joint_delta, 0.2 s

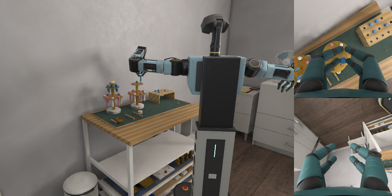R joints -44 78 54 74 -82 82 37, 401 -626 216, 37 18 -91, -45 90 0, 34, tips 18 -25 131, 19 25 131, -19 25 131, -19 -25 131. L joints 94 83 -80 90 82 -84 113, 508 520 304, 36 11 -93, 28 -96 0, 1, tips 19 11 128, 19 -6 126, -19 -15 130, -19 16 130. Torso joints 735. Base. Camera -1276 296 606, 96 9 -28, 9 -100 0

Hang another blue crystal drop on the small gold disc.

R500500500501500500500499t500500500i500500500m500500500r500500500 L484506492508498522505512t500503501i500495502m500508497r500492497 B500500500
